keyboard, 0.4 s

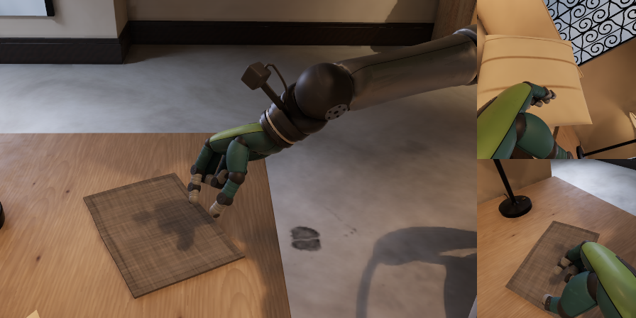R -38 407 561, -39 78 -48, -63 15 76, 22, tips 15 21 124, 15 72 125, 6 43 74, -10 40 66, -22 40 59. L 184 262 33, -70 -11 70, 71 -15 69, 96, tips 15 12 123, 21 -106 124, 4 -106 125, -13 -107 122, -28 -104 102. Camera 1097, 1 52 86, 100 -2 0

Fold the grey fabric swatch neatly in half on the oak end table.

R> a4 f23 s10 i6 e8 j4 x1
